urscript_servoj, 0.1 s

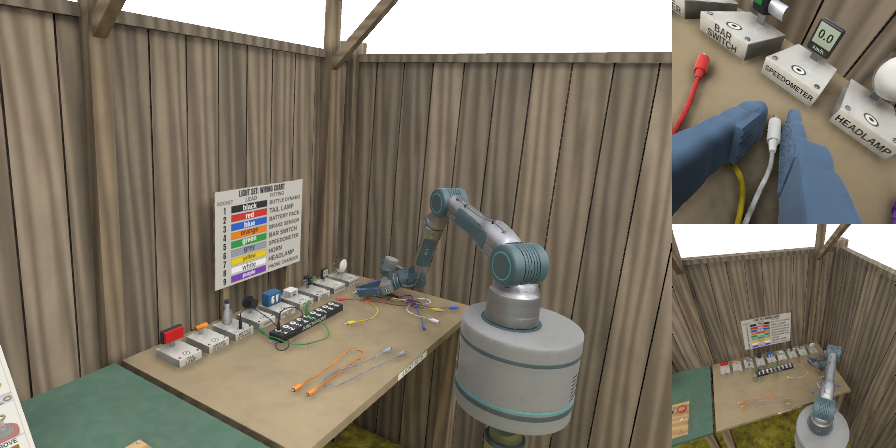R joints 40 70 89 116 58 13, 689 -308 860, 90 24 -37, 31 -94 13, 17. Torso joints 257. Base. Camera -196 1503 1619, 48 -85 -23, -87 -50 5
servoj([0.6999, 1.2158, 1.5534, 2.0160, 1.0080, 0.2183])
rq_move(207)
set_torso([0.257])
set_base([0.000, 0.000, 0.0000])

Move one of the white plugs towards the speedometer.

servoj([0.6988, 1.2042, 1.5616, 2.0120, 1.0048, 0.2237])
rq_move(184)
set_base([0.000, 0.000, 0.0004])
